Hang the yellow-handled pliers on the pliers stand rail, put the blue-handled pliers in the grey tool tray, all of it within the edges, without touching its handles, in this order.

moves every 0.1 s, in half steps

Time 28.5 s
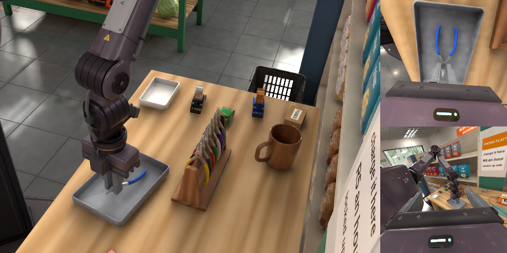C541 R377584372587507549547516413110e268625381 L464680402499600499586500449013e489554448

L498522496496500502500
L498512499
L499504502499500502500
hold
hold
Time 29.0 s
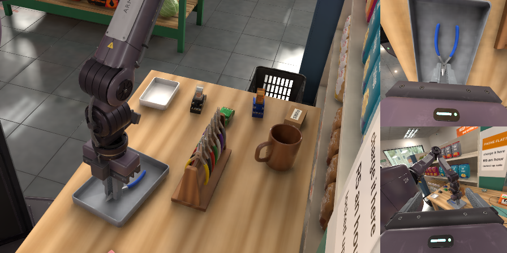C541 R376584372587507549547516413110e268625381 L464682402498600498586501449012e490556447

hold
L499500502500500500512
hold
hold
hold
L500498503
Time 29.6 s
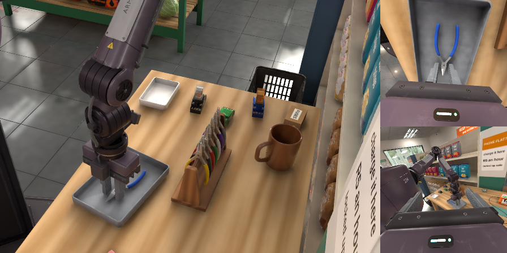C541 R377584372587507549547516413110e268625381 L464682402498600498586501449024e490557446

hold
L499494502
L499484502
L499466502
L499446502
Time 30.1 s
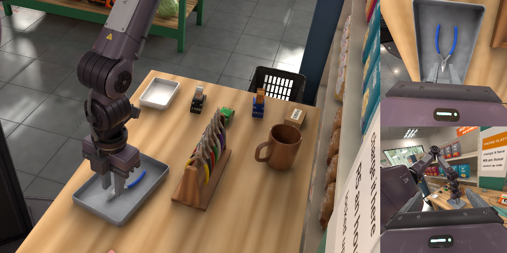C541 R377584372587507549547516413110e268625380 L464677402498600498586501449024e490554449

L499430502498500499540
L499420502500500500540
L500418503500500500540
L500420503500500500540
L499434502500500500540
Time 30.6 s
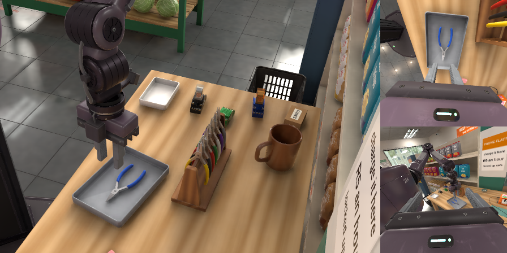C541 R376584372587507549547516413110e268625381 L464655402498600497586500449038e487546462

L499456502502500501540
L500476503502500501540
L502490501500500500540
L499498502500500500540
L499500502500500500540
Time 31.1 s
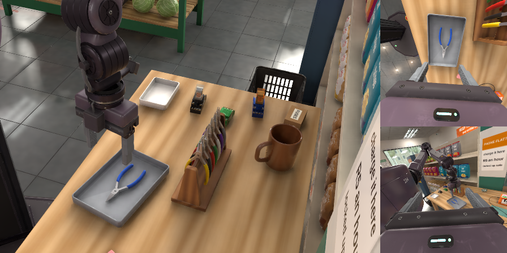C541 R377584372587507549547516413110e268625380 L464651402498600497586501449084e486544466

L499500502500500500533
hold
hold
L500498503
hold
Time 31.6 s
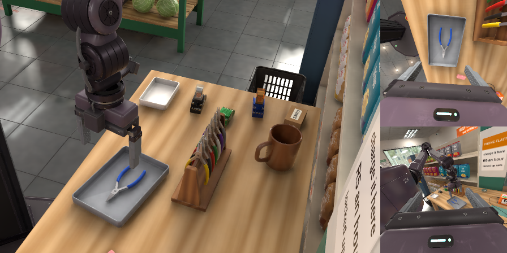C541 R377584372587507549547516413110e268625380 L464651402498600497586501449110e486544465

hold
hold
hold
hold
hold
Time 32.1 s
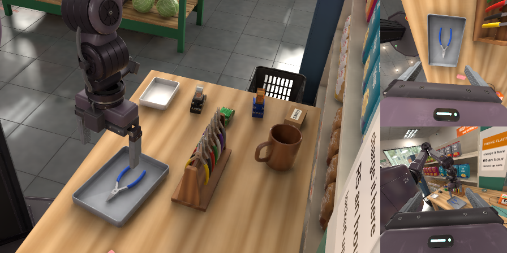C541 R377584372587507549547516413110e268625380 L464651402498600497586501449110e486544466

hold
hold
hold
hold
hold
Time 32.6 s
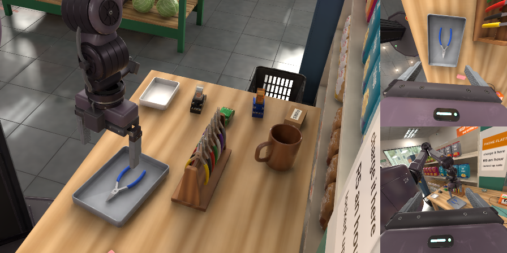C541 R377584372587507549547516413110e268625380 L464651402498600497586501449110e486544466

done
